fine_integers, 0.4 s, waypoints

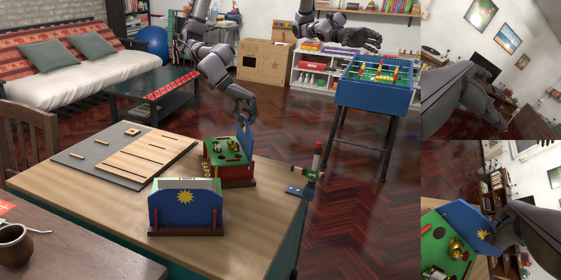R 465 -286 971, 49 -7 -87, 16 99 2, 1, tips 15 38 124, 21 54 125, 5 54 125, -12 43 56, -28 40 51. L 431 186 1213, 83 -52 -18, -55 -81 -21, 96, tips 15 12 123, 26 -105 124, 5 -106 125, -16 -106 122, -40 -102 103. Base. Camera 1382 -787 1443, -82 33 -46, 37 93 2
46478,-28566,97052,2238,26180,-331,119,1505,3811,12400,2108,5447,12511,500,5413,12508,-1176,4271,5587,-2775,4019,5103,43099,18582,121303,20937,-8514,18534,9600,1504,1200,12308,2592,-10544,12443,500,-10620,12530,-1612,-10639,12166,-3973,-10204,10317,0,0,0

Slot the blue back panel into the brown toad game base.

46564,-28557,95294,2251,26169,-329,0,1656,5133,11933,2010,4679,12219,500,4766,12164,-1161,4234,5619,-2744,3986,5125,43108,18580,121309,20934,-8508,18535,9600,1500,1195,12310,2592,-10540,12445,500,-10616,12531,-1612,-10641,12165,-3972,-10202,10319,-32,-4,-2
